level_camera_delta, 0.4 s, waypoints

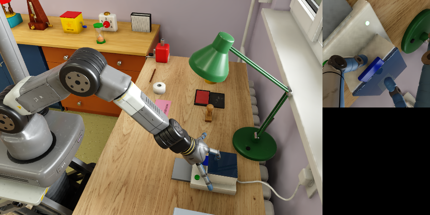R 159 668 496, 61 77 18, 79 -59 -15, 40, tips 0 -26 123, 94 0 110, 0 27 123, -94 0 110. Camera 751, 0 66 75, 100 0 0

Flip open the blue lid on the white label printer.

R510476497500502497501t500500500i503500497m500500500r498500498
